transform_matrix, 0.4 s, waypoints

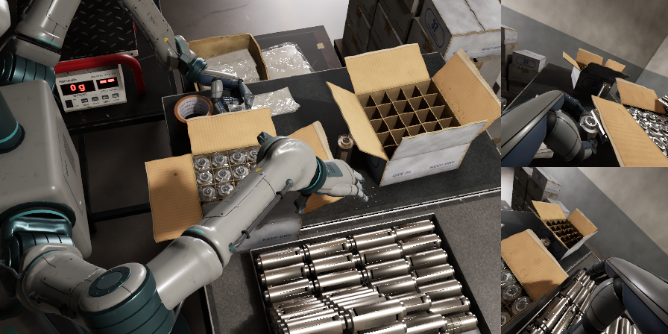R 576 -166 241, 0 0 -100, 98 17 0, 93, tips 15 -10 122, 21 103 119, 4 105 123, -13 105 119, -28 101 98. L 505 213 83, 7 -86 -50, -100 -9 0, 32, tips 15 -25 122, 23 -72 123, 6 -72 123, -8 -30 74, -17 -31 65. Camera 279 -681 1147, 16 56 -81, 96 -28 0
right matrix: -0.174 0.985 0.000 0.576 0.985 0.174 0.000 -0.166 0.000 0.000 -1.000 0.241; gripper: 0.093; thumb: 0.015 -0.010 0.122; index: 0.021 0.103 0.119; middle: 0.004 0.105 0.123; ring: -0.013 0.105 0.119; little: -0.028 0.101 0.098
left matrix: 0.044 -0.996 0.073 0.505 -0.501 -0.085 -0.861 0.213 0.864 0.001 -0.503 0.083; gripper: 0.032; thumb: 0.015 -0.025 0.122; index: 0.023 -0.072 0.123; middle: 0.006 -0.072 0.123; ring: -0.008 -0.030 0.074; little: -0.017 -0.031 0.065

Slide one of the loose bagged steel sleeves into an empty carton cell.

left matrix: 0.039 -0.996 0.076 0.506 -0.503 -0.086 -0.860 0.221 0.863 -0.005 -0.505 0.092; gripper: 0.018; thumb: 0.017 -0.044 0.115; index: 0.022 -0.062 0.121; middle: 0.006 -0.061 0.120; ring: -0.008 -0.029 0.069; little: -0.016 -0.030 0.060
